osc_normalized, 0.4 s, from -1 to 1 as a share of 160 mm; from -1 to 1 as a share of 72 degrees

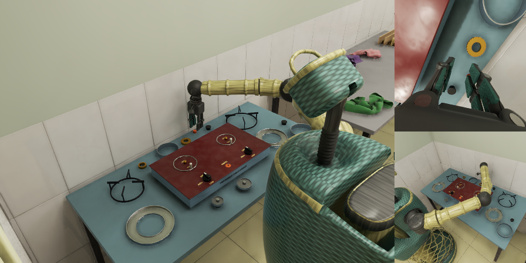R 929 -170 107, 6 1 -100, 95 29 6, 36. Base. Camera -328 695 1080, 68 -47 -56, -60 -80 -6

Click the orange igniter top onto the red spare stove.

[0.341, -0.195, -0.171, 0.014, 0.003, -0.160, 0.36, 0.000, 0.000, 0.000]
